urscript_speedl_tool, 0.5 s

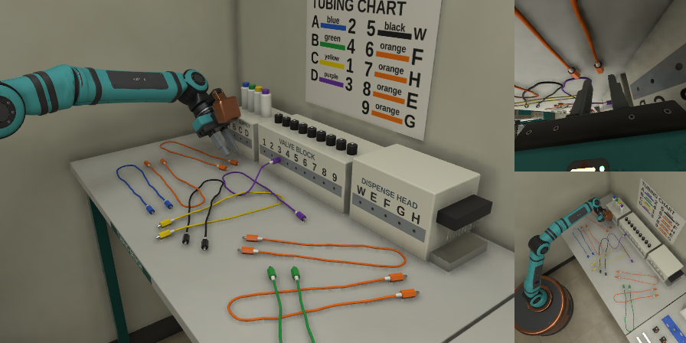R -95 491 1226, 51 73 -45, 66 1 75, 27. Camera 1384, -1 42 91, 100 3 0

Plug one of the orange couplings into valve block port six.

speedl(in_tool([0.023, 0.001, 0.028, 0.01, -0.04, 0.02]), a=5)
rq_move(254)
